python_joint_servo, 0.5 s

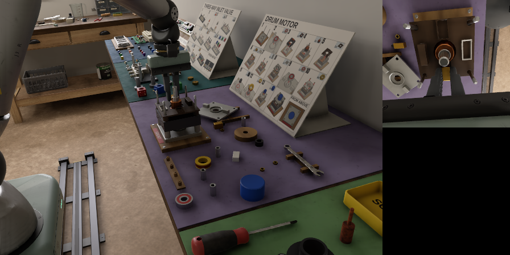R joints -16 25 20 95 -12 63 -49, 482 264 110, 0 -5 -100, -100 -1 0, 13. Torso joints 458. Camera 300 -566 442, 24 86 -46, 95 -30 -7
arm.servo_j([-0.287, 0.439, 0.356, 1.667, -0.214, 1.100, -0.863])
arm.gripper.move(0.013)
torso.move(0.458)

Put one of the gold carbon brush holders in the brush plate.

arm.servo_j([-0.288, 0.438, 0.354, 1.670, -0.213, 1.095, -0.854])
arm.gripper.move(0.028)
